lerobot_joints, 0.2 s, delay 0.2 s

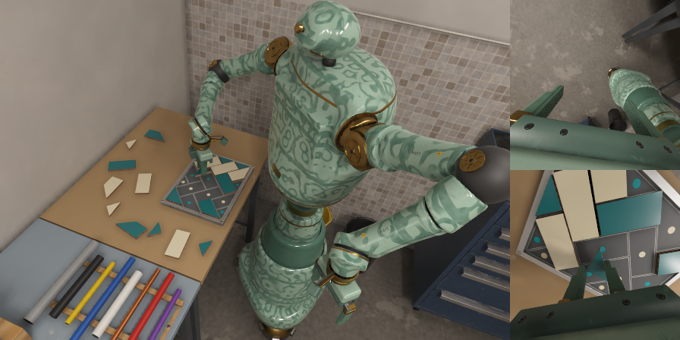R joints 44 53 -74 117 82 -98 -91, 338 -236 858, 1 -1 -100, -7 100 -1, 33. L joints 2 126 -46 138 93 -37 46, 212 441 997, 0 0 -100, -1 -100 0, 110. Torso joints 406. Base. Camera 599 713 1808, -33 -64 -69, -92 39 8
{"right_j1.pos": 43.6, "right_j2.pos": 52.7, "right_j3.pos": -73.5, "right_j4.pos": 116.8, "right_j5.pos": 81.7, "right_j6.pos": -98.0, "right_j7.pos": -91.5, "right_grip.pos": 30, "left_j1.pos": 1.6, "left_j2.pos": 125.8, "left_j3.pos": -46.2, "left_j4.pos": 137.7, "left_j5.pos": 92.8, "left_j6.pos": -37.1, "left_j7.pos": 45.5, "left_grip.pos": 100, "t1.pos": 406.3, "forward.pos": 0.0, "left.pos": 0.0, "turn_left.pos": 0.0}

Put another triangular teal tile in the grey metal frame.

{"right_j1.pos": 40.4, "right_j2.pos": 47.9, "right_j3.pos": -82.7, "right_j4.pos": 129.6, "right_j5.pos": 74.3, "right_j6.pos": -105.3, "right_j7.pos": -102.5, "right_grip.pos": 21, "left_j1.pos": 1.6, "left_j2.pos": 125.8, "left_j3.pos": -46.2, "left_j4.pos": 137.7, "left_j5.pos": 92.8, "left_j6.pos": -37.1, "left_j7.pos": 45.6, "left_grip.pos": 100, "t1.pos": 406.3, "forward.pos": 0.0, "left.pos": 0.0, "turn_left.pos": 0.0}
